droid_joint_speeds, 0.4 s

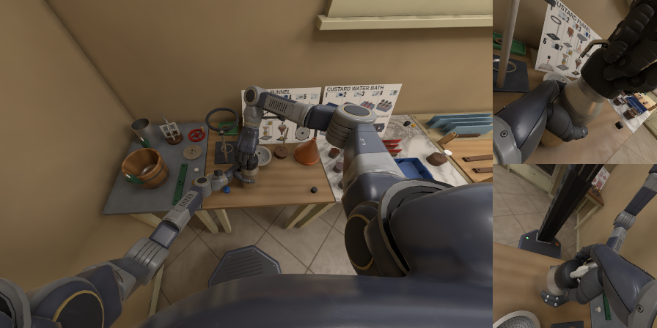R joints 22 76 -92 54 113 -98 -119, 476 -118 213, 0 0 -100, -88 48 0, 61, tips 14 11 124, 22 86 125, 4 87 125, -12 81 122, -27 82 109. L joints 10 23 -52 49 116 -37 -33, 471 -130 94, -28 -89 -34, -95 30 0, 65, tips 15 -7 124, 21 -85 125, 5 -88 125, -12 -90 122, -27 -90 109. Torso joints 719. Base. Head -13 57. Camera 102 -16 767, 53 -12 -84, -22 -98 0

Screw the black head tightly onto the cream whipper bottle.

[0.68, -0.13, 0.00, 0.74, -0.07, 0.93, 1.47, 0.52, 0.000, 0.000, 0.000, 0.000, 0.000, 0.000, 0.000, 0.000, 0.000, 0.000, -0.014, -0.002, 0.000, 0.000, 0.000, -0.01, 0.00, 0.01, -0.01, 0.01, 0.00, -0.01, 0.48, 0.000, 0.000, 0.000, 0.000, 0.000, 0.000, 0.000, 0.000, 0.000, 0.000, 0.000, 0.000, 0.000, 0.000, 0.000, 0.001, 0.000, 0.000, 0.000, 0.00, 0.00]
